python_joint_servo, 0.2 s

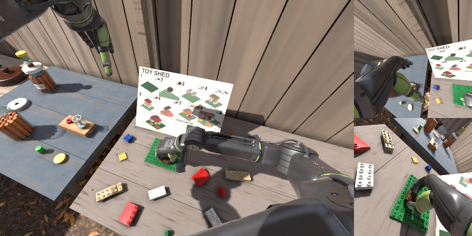R joints 34 38 -65 109 43 -52 5, 392 -53 24, 0 2 -100, 54 84 2, 25, tips 13 25 124, 22 65 125, 4 65 125, -10 43 56, -22 42 51. L joints 104 24 -74 93 -111 97 -114, 527 56 431, 0 0 -100, -100 0 0, 96, tips 15 12 123, 21 -106 124, 4 -106 125, -13 -107 122, -28 -104 102. Torso joints 429. Base. Camera 95 -21 654, 62 -17 -77, -26 -96 0
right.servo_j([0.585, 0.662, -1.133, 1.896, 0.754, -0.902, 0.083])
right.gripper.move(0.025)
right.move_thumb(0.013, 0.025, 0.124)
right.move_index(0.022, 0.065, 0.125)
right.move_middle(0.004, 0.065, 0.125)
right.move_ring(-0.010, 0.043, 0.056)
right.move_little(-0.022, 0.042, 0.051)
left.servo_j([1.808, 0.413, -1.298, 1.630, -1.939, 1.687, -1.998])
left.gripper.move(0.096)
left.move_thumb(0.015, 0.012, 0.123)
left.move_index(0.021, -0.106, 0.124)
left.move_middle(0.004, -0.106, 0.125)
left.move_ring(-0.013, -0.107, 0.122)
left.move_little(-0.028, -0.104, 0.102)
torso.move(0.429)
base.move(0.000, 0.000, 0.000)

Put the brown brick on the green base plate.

right.servo_j([0.587, 0.658, -1.137, 1.888, 0.761, -0.911, 0.082])
right.gripper.move(0.010)
right.move_thumb(0.016, 0.047, 0.116)
right.move_index(0.022, 0.053, 0.121)
right.move_middle(0.005, 0.054, 0.120)
right.move_ring(-0.011, 0.043, 0.056)
left.servo_j([1.809, 0.413, -1.298, 1.628, -1.938, 1.687, -2.000])
